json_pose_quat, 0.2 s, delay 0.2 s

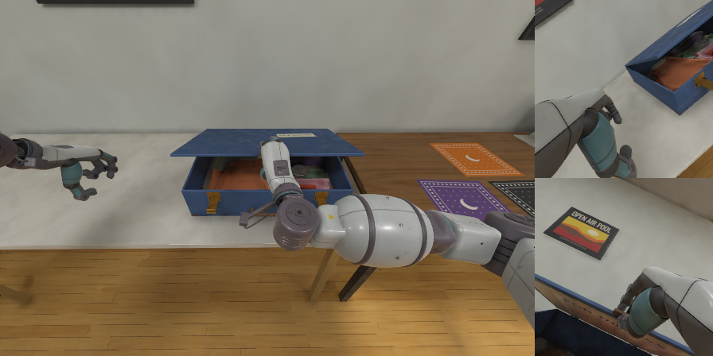R 669 4 291, 84 17 -52, 53 0 85, 5, tips 20 46 152, 30 71 154, 5 72 154. L 611 484 231, 0 0 -100, -99 14 -1, 30, tips 24 -23 134, 24 -93 136, 9 -54 93. Base. Head 0 43. Camera 201 -1 642, 73 0 -68, 0 -100 0
{"right": {"position": [0.669, 0.004, 0.291], "rotation": [0.288, 0.588, 0.644, 0.396], "gripper": 0.005, "thumb": [0.020, 0.046, 0.152], "index": [0.030, 0.071, 0.154], "middle": [0.005, 0.072, 0.154]}, "left": {"position": [0.611, 0.484, 0.231], "rotation": [0.001, -0.655, 0.756, -0.002], "gripper": 0.030, "thumb": [0.024, -0.023, 0.134], "index": [0.024, -0.093, 0.136], "middle": [0.009, -0.054, 0.093]}, "base": [0.000, 0.000, 0.000], "head": [0.000, 0.750]}

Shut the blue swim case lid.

{"right": {"position": [0.662, 0.006, 0.258], "rotation": [0.313, 0.572, 0.635, 0.415], "gripper": 0.000, "thumb": [0.024, 0.057, 0.149], "index": [0.030, 0.068, 0.153], "middle": [0.006, 0.069, 0.153]}, "left": {"position": [0.611, 0.485, 0.231]}}
